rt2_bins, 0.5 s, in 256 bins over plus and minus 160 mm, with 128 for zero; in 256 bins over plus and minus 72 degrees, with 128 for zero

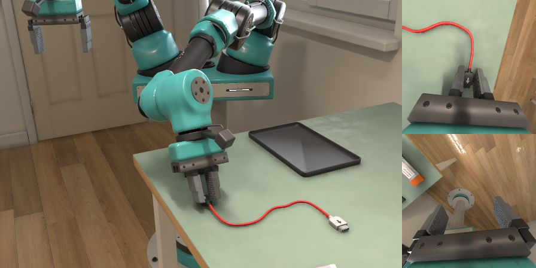R 658 -285 257, 0 0 -100, 0 -100 0, 94. L 908 23 25, 38 17 -91, 41 -91 0, 21. Camera 1666 48 465, -92 -4 -39, -2 100 -4

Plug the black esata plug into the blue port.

0 128 128 128 128 128 128 0 88 172 136 128 128 152 232
